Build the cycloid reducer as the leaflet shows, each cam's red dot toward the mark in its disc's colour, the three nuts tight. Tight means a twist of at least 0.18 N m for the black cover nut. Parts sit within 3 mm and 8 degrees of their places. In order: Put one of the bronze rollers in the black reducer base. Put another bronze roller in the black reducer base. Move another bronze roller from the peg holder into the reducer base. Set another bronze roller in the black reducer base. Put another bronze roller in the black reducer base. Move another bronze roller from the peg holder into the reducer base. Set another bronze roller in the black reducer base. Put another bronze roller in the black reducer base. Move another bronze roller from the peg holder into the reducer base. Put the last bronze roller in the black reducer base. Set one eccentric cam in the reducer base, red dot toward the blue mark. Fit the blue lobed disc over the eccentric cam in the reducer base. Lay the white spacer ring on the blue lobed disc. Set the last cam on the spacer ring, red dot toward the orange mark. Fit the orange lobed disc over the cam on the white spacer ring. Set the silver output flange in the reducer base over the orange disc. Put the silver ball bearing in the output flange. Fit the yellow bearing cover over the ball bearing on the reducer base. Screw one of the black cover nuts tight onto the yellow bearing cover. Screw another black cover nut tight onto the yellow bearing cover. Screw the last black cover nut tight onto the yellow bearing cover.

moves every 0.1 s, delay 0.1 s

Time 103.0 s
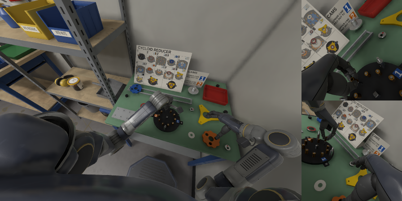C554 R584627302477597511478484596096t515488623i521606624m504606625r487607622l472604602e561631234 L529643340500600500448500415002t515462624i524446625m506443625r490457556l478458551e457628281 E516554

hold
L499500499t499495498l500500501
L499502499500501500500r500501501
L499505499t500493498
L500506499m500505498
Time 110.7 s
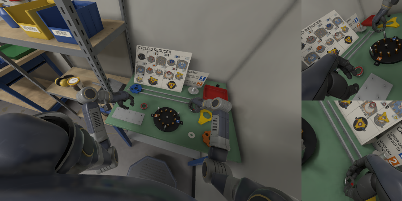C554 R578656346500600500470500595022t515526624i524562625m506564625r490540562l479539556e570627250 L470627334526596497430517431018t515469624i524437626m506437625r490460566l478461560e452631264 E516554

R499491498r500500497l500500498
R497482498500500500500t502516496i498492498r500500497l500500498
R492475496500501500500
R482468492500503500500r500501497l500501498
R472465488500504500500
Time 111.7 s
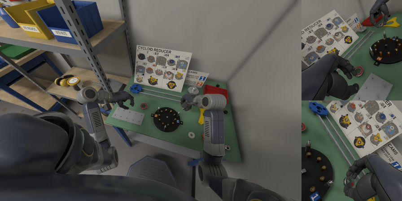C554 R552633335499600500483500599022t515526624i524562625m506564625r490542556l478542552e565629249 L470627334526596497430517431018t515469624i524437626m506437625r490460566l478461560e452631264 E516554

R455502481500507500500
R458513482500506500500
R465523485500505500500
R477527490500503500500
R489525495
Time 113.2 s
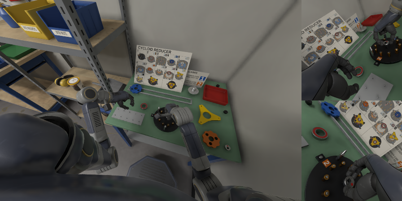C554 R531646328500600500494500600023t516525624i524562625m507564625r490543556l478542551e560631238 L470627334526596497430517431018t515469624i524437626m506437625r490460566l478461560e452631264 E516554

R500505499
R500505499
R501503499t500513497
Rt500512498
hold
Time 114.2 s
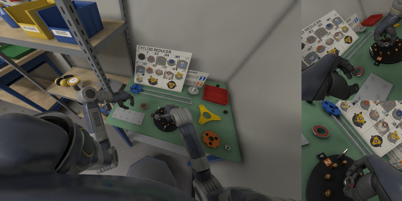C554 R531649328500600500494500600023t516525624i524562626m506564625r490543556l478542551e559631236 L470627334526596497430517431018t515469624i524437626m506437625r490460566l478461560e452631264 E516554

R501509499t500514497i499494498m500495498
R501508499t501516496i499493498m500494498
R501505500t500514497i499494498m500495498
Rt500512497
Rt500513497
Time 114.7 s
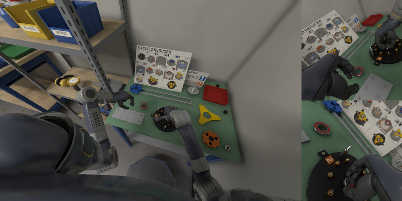C554 R531653328500600500494500600023t515525624i524561625m506563625r490543556l478542551e559631235 L470627334526596497430517431018t515469624i524437626m506437625r490460566l478461560e452631264 E516554

Rt500515496i498494498
Rt501516496i498493498m500494498
Lt500505501i500493501m500503498
Lt500517503i498480503m499514486
Lt500531501i495467500m499518469
Lt500535498i495468497m501513459
Lt501526496i494479496m501506469
Lm501501486
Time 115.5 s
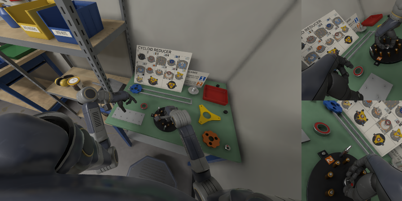C554 R531653328500600500494500600022t516525624i524561625m506563625r490543556l478542551e559632235 L470627334526596497430517431062t515505625i519400626m506457585r490460566l478461560e452631264 E516554

Lm500501494
Li499498499m500499496
R501500499t500512497i499495498m500496498
Rt500504499i500498499m500499499
Rt500499500i500501500m500501500
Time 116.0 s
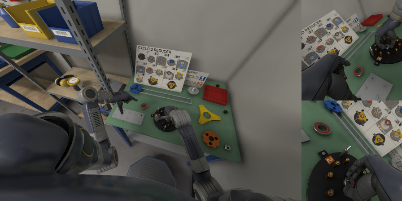C554 R531653328500600500494500600023t515525624i524562625m506564625r490543556l478542551e559632235 L470627334526596497430517431071t515513623i515397625m506456574r490460566l478461560e452631264 E516554

Rt500498500i500502500m500502500
Rt500497500i500503500m500503500
R500500499t500496500i500504500m500504500
Rt499494500i500510500m500507500r500498504l501499504
Rt499494500l500499503
Ri500507500r500498507l501498506
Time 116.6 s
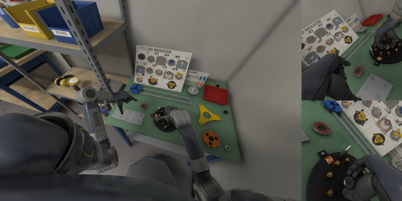C554 R531653328500600500494500600037t515519624i524570625m506571625r490542558l478541553e559631235 L470627334526596497430517431071t515513623i515398625m506456574r490460566l478461560e452631264 E516554

Rt500499500i499504500r500500504l500500503
R500499499t500501500r500500504l500500503 L500499501500499501500
R500494499t500503500m500501500r500499504l501499503 L501501510499497502500
R501487499t500508499i500497500m500498500r500499502l501499502 L502503522499493503500
R504481498t501515498i500493499m500494499r500500498l501500499 L502506534498489504500e489497518
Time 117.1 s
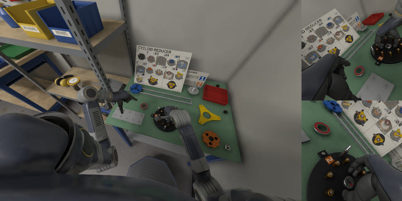C554 R531651328500600500494500600041t515518624i523575625m506573625r490540565l479539559e559631236 L470628338524597497432514428071t515513623i515398625m506456574r490460566l478461560e451631267 E516554

R509476495501499501500t500501500i501499500m500501500r500500501l500500501 L502507543498486506500
R521473489501498503500m500503501 L501508548498485506500
R533472483501497504500r500500502 L503508548499485506500
R539476480502496505500 L503509548500484507500
R542480479503496505500 L503510547500484507500
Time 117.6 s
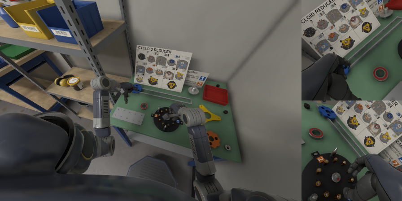C554 R539639323496600501492498600037t515522624i524573625m506573625r490540566l479539560e559631234 L471632360516599497450505414071t515513623i515398625m506456574r490460566l478461560e446628278 E516554

R544485478503496505500 L502511547500484506500
R544488477503496505500 L502513547500484506500
R544489477503496505500 L503516547501485506500
R545491478502496505500 L502518543502486506500
R546493478502495505500 L501519532502489504500
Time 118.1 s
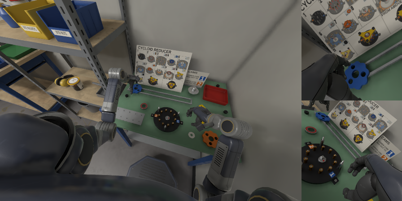C554 R565630311485599508484490598037t515521624i524574625m506573626r490540566l479539560e556632229 L471641389504600498479499402071t515513623i515398625m506456574r490460566l478461560e447621297 E516554

R544494478503495505500 L501517520501493502500
R537495481503497504500 L501510509501496501500
R527497485502498503500
R515498491
R504499497500499501500
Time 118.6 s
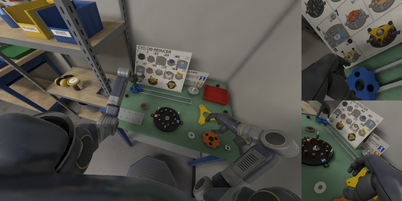C554 R584627301477597512479483596038t515521624i524574625m506573626r490540566l479539560e560631234 L472647397500600500489500401071t515513623i515398625m506456574r490460566l478461560e448619299 E516554

L499500499
hold
hold
hold
L501505496
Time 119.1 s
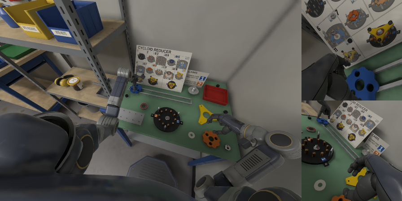C554 R585627301476597511478484596038t515521624i524574625m506573626r490540566l479539560e560631234 L472647397500600500489500401071t515513623i515398625m506456574r490460566l478461560e449619299 E516554

L501511494500499501500
L501513495
L501512498
L500509499
L500505499t500496501i500504500
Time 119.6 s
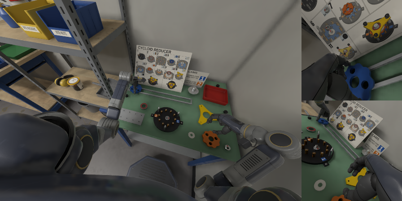C554 R584627301476597511478484596038t515521624i524574625m506573626r490540566l479539560e560631234 L472652395499600500490500401071t515513623i515397625m506456574r490460566l478461560e449621297 E516554

Lt500495501i500501500
Lt500495501
Lt500488503i500506501m500500499r500500499l501500499
Lt500479504i500515503m500500497r500500497l501500497
Lt500473504i500522503
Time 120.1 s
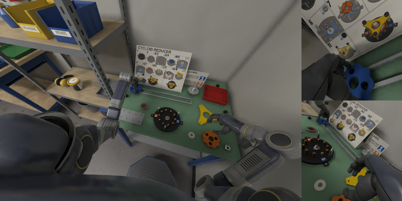C554 R584627301476597511478484596038t515521624i524574625m506573626r490540566l479539560e560631234 L472653395499600500490500401067t515510623i515401626m506456574r490460565l479461559e449621296 E516554

Lm500500497r500500497l501500497
L499497499m500500497r500500497
L500492498499501500500t501473504i501519503m500500497r500500497l500500498
L504485493500505500500m500500497r500500497l500500498
L510480487500510500500
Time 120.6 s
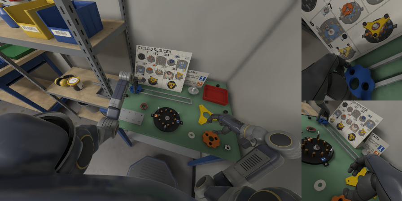C554 R584627301476597511478484596038t515521624i524574625m506573626r490540566l479539560e560631234 L472651395499600500488499401066t515511623i515403626m506456569r490460561l479461555e449621297 E516554

L516478480500516500500m500500497r500499497l500499498
L521479474500522500500
L524481471500525500500m500500497l500499498
L525483470500526500500
L525485470499526500500m500499498r499499499l500499499e495499500
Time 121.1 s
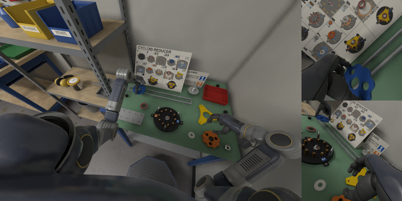C554 R584627301476597511478484596038t515521624i524574625m506573626r490540566l479539560e560631234 L484639381499600501448500414066t515510624i515402626m506456564r490459557l479459552e448622294 E516554

L526486470499526500500
L526486469500526499500
L526488468499527499500r500498499l500499499
L526490468499527500500
L527490469500527500500
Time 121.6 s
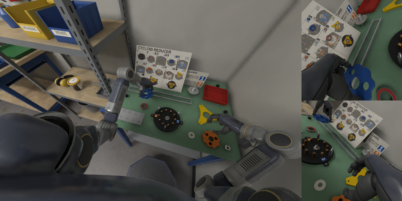C554 R584627301476597511478484596038t515521624i524574625m506573626r490540566l479539560e560631234 L498633364499600500413500450066t515510624i515402626m506455563r490457556l478458551e447622294 E516554

L527491469500527500500
L527493468499527500500
L526495468499527500500
L526497468499528500500
L527499468500528499500
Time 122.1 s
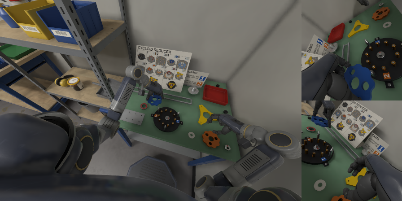C554 R584627301476597511478484596038t515521624i524574625m506573626r490540566l479539560e560631234 L513630347499600500400499500066t515510624i515402626m506455563r490457556l478458551e450620298 E516554

L527501468500527499500
L526506468499526500500
L525510469499525500500
L522518473500523500500
L518525477500520500500
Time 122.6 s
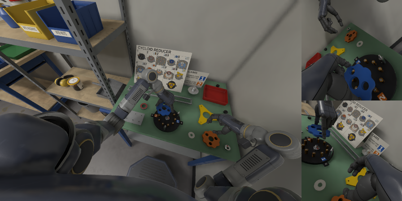C554 R584627301476597511478484596038t515521624i524574625m506573626r490540566l479539560e560631234 L526634332500600500410499544066t515510624i515402626m506455563r490457556l478458551e455618301 E516554

L512527484500513499500
L506525492500506499500
L501515497500502500500
L499505498
hold
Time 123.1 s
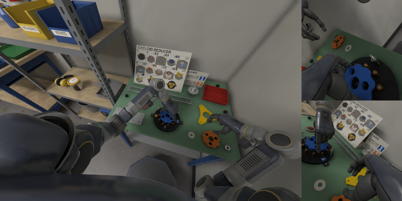C554 R584627301476597511478484596038t515521624i524574625m506573626r490540566l479539560e560631234 L531646326500600500419500559066t515510624i515402626m506455563r490457556l478458551e457620299 E516554

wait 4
L499498500
hold
hold
L499500499
hold
L499500498500501499500
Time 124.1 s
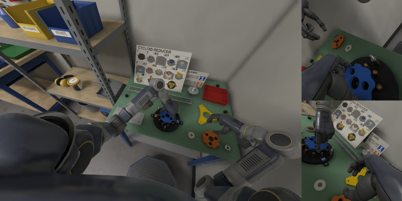C554 R584627301476597511478484596038t515521624i524574625m506573626r490540566l479539560e560631234 L531646326500600500419500559066t515510624i515402626m506455563r490457556l478458551e457620299 E516554

L500501497500502499500
L501503498500502499500
L501505498
L499506499
L499504499
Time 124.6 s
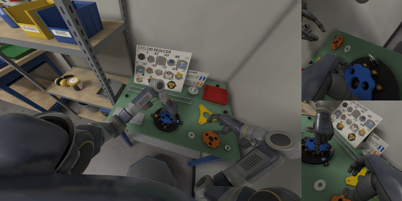C554 R584627301476597511478484596038t515521624i524574625m506573626r490540566l479539560e560631234 L531647326501600500420501561066t515510624i515402626m506455563r490457556l478458551e457620298 E516554

L499502499
hold
hold
hold
L500503499
L499508499
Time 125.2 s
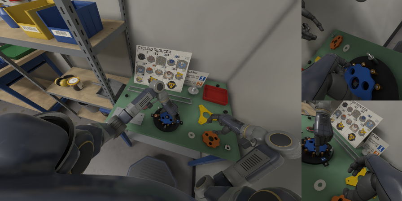C554 R584627301476597511478484596038t515521624i524574625m506573626r490540566l479539560e560631234 L531649326501600500420501560066t515510624i515402626m506455563r490457556l478458551e457621297 E516554

L499510499
L499509500
L499506499
hold
hold
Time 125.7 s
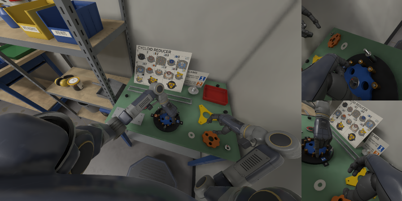C554 R584627301476597511478484596038t515521624i524574625m506573626r490540566l479539560e560631234 L531653326501600500420501560066t515510624i515402626m506455563r490457556l478458551e457621296 E516554

Rt500499501i499501501m500499499
Rt500492502i498509502m499491495
Rt500482501i496519501m499475477
Rt500474499i494526498m500475463
Rt501479498i495522497m501483460
Rt500485497i495512497m501494477
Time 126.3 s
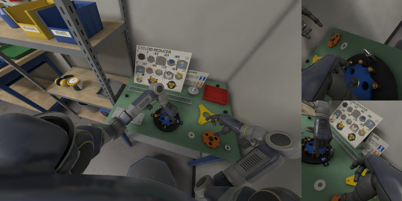C554 R584627301476597511478484596053t515503626i520594627m505549601r490540566l479539560e560631234 L531653326501600500420501560066t515510624i515402626m506455563r490457556l478458551e457621296 E516554

Rm501499489
Rt500496499m500500495 Lt501472504i500518503
hold
hold
hold
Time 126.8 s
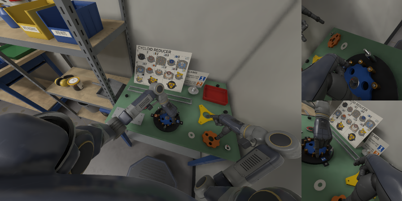C554 R584627301476597511478484596072t515488623i515605624m506543574r490540566l479539560e560631234 L531653326501600500420501560066t515510624i514402626m506455563r490457556l478458551e457621296 E516554

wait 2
Lt501485503i501510502
Lt500499500i500501500
Lt500501500i500499500
Lt500502499i500497499
Lt500501500
hold
Li500497499
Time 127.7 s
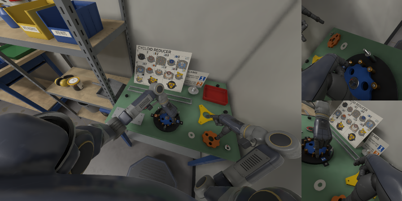C554 R584627301476597511478484596072t515488623i515605624m506543574r490540566l479539560e560631234 L531653326501600500420501560071t515514622i514401626m506455563r490457556l478458551e457622296 E516554

hold
Li501496499
hold
hold
hold
hold
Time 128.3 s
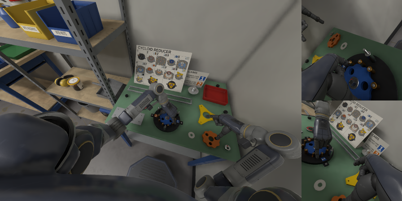C554 R584627301476597511478484596072t515488623i515605624m506543574r490540566l479539560e560631234 L531653326501600500420501560073t515514623i514397625m506455563r490457556l478458551e457622296 E516554

hold
hold
hold
hold
Li500501500
hold
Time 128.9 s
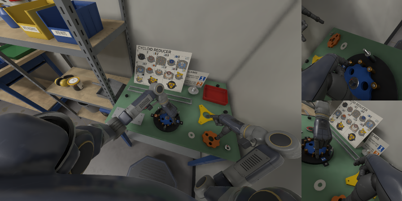C554 R584627301476597511478484596072t515488623i515605624m506543574r490540566l479539560e560631234 L531653325501600500420501560072t515514622i514398625m506455563r490457556l478458551e457622296 E516554

hold
R496503499499500498500t500507502i500487502 L499496500
R489511498498500496500t500512501i500482498 L499490500
R481521497497499494500t500511501i500485496 L499485499i500496499
R475530497496499491500t500510499i500488486 L499484499m500500501r500501501l500501501
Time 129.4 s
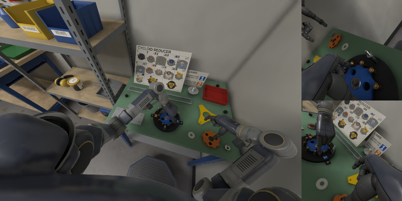C554 R580633300482598508477488597052t515499625i515587622m506543574r490540566l479539560e555632229 L531650326501600500420501560071t515514623i514401626m506455563r490457556l478458551e457621297 E516554

R471535497496499489500t500509494i501492487 L496483500500498499500i500495498m500501505r500502504l500502503
R470537496496499489500t500511487i500497492 L489481500500493499500t500499500i501497499m500502507r500501503l501503504e491501499
R474534496497499491500t501511488i500501501 L477481502499486498500i501497499m500501507r500501506l501502506
R481527497498500494500t500506499i501494497m500500498r500500498l500500499e486493478 L464481504499478496500m500500506
R488519498498500496500t500500499i501498496m500501500r500500499l501500500e490495488 L455481505498471495500l501500503
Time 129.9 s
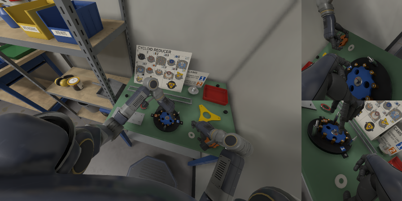C554 R568650299498600501474498597033t516514613i515580612m506543574r490540566l479539560e546629214 L524641327504600500412504547070t515512623i515398625m506457571r490459562l478461556e453622295 E516554

Rt500501496i500501500e496498495 L451484505496469495500r500500502l501500502
R499501499t500501493i500502499m500500501r500500501 L451487506496469495500i500497499m500500501r500500502
L451489506495469495500r500500502l500500501
Rt500500497 L451489506495469495500i500497499l500500501
L451490506494469496500r500501501
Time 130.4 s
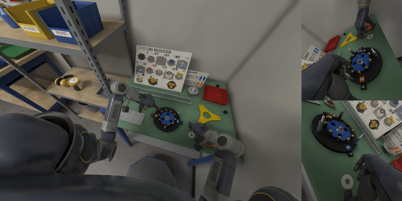C554 R566654299500600500474500597030t516515608i516578607m506544574r490540566l479539560e543628211 L495632331517599499403516483072t515513623i515396624m506457574r490459565l479461559e449630270 E516554

L451491506493469496500
L452492506492469496500
L457493505493472496500
L467495504494479497500
L479497502496487499500
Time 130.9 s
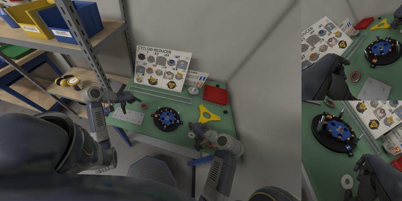C554 R566654299500600500474500597030t516515607i516578607m506544574r490540566l479539560e543628211 L472628334526597497427518434072t515513623i515395624m506457574r490460566l479461560e451631263 E516554

L491498501
L498499499
R500500499 L500500499500500500500
hold
hold
hold
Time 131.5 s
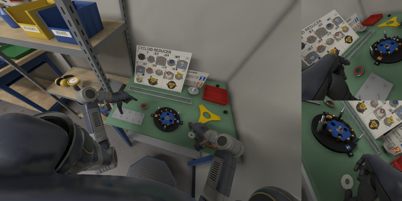C554 R566654299500600500474500597030t516515607i516578607m506544574r490540566l479539560e543628211 L470628334526597497430517431072t515513623i515395624m506457574r490460566l479461560e451631263 E516554

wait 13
R500501499
R500507500
R500514501
R500513500501499500500
R500509499
R500507499
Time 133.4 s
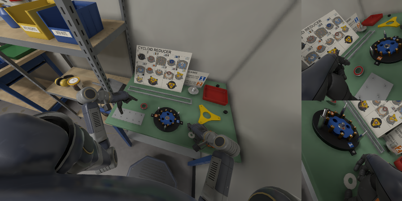C554 R566659300500600500473500596030t516515607i516578607m506544574r490540566l479539560e542628209 L470628334526597497430517431072t515513623i515395624m506457574r490460566l479461560e451631263 E516554

R500507499
hold
hold
Rt500505499i500495500
hold
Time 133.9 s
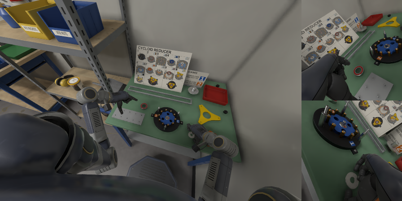C554 R567660300500600500473500596029t516516607i516577607m506544574r490540566l479539560e542628209 L470628334526597497430517431072t515513623i515395624m506457574r490460566l479461560e451631264 E516554

Ri500495500
Rt501503500i501496501
Ri501496501
Rt501502501i501496501
Rt500499500i500499500
Rt500501499i500497499m500500498r500500498l500500498
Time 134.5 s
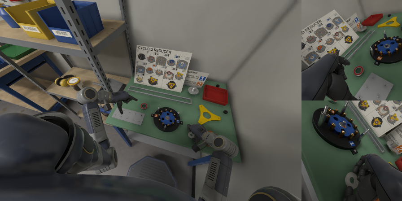C554 R567661300500600501473499596021t517521607i517571608m506544574r490540566l479539560e542628209 L470628334526597497430517431072t515513623i515395624m506457574r490460566l479461560e451631263 E516554

R500499499t500502499m500500497r500500497l500500497
R501495499t500504499i500496499m500500497r500500497
R497488502m500500497r500500497l501500497
R489480507i501495499m500500497r500500497
R478477515m500500497r500500497l500500498
R468479524500499500500t499502499i500496499m500500497r500501498l500501498
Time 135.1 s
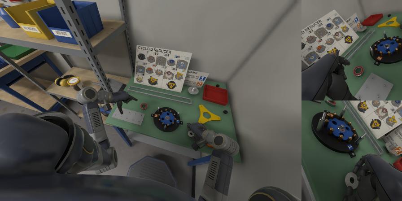C554 R563654302500600500473500596021t517521607i517571608m506544569r490540561l480539555e546629212 L470628334526597497430517431072t515513623i515395624m506457574r490460566l479461560e451631263 E516554

R460482529l500501499
R457486531500499500500l500501500
R457490531m500500501
R457494532500499501500
R462501528
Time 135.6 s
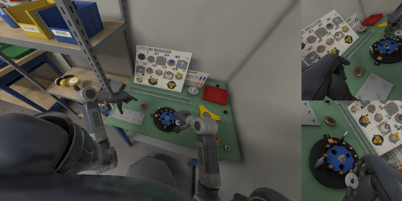C554 R543647317501600500472500596021t516521607i517571608m506544567r490541560l479540554e557632225 L470628334526597497430517431072t515513623i515395624m506457574r490460566l479461560e451631263 E516554

R471510520501499500500
R482511511i501495498m500500499
R493505504t500503499r499501499l500500499
Rm500500498
Rt500502499i501496499m501500500
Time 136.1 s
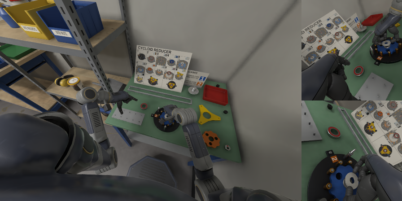C554 R530650327501600500470500596021t516521607i517571608m506544567r490541559l478540554e561631236 L470628334526597497430517431072t515513623i515395624m506457574r490460566l479461560e451631263 E516554

Rm500500501r500500501l500500501
hold
Rl501500501
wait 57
R500500499
R500502499
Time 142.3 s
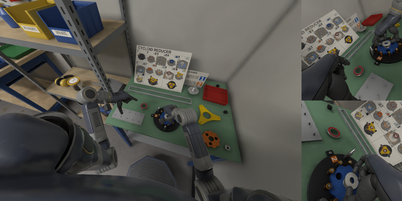C554 R530650327500600500470500596021t517521607i517571608m506544567r490542560l479540555e561631236 L470628334526597497430517431072t515513623i515395624m506457574r490460566l479461560e451631263 E516554

R500503499499500501500
R500505499
R501506499
R501508499
R500509499
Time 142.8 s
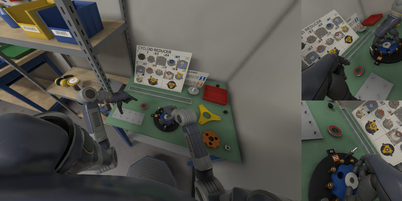C554 R530653327499600499470501596021t517521607i517571608m506544567r490542560l479540555e561631235 L470628334526597497430517431072t515513623i515395624m506457574r490460566l479461560e451631263 E516554

R500506499
hold
hold
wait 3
Ri500495498
Rl500500499
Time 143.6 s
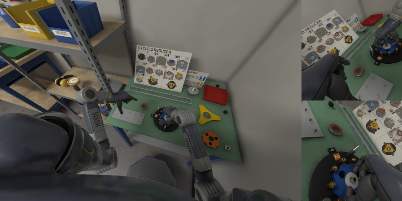C554 R530655327499600500470500596021t517521607i517571608m506544567r490542560l479540555e560631234 L470628334526597497430517431072t515513623i515395624m506457574r490460566l479461560e451631263 E516554

Rt500503499m500500499r500500499
hold
Rm500501498r500501498l500501499
hold
hold
Rm500500499l501500499
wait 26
Rt499503499r500500499
hold
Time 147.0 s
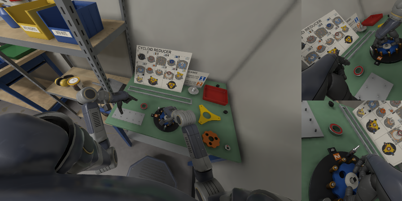C554 R530655327499600499470500596022t517521607i517571607m506545565r490542558l479541552e560631234 L470628334526597497430517431072t515513623i515395624m506457574r490460566l479461560e451631263 E516554

hold
hold
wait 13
Rt499501500i500498500
Rt500499500i500501500
Rt500498500i500502500
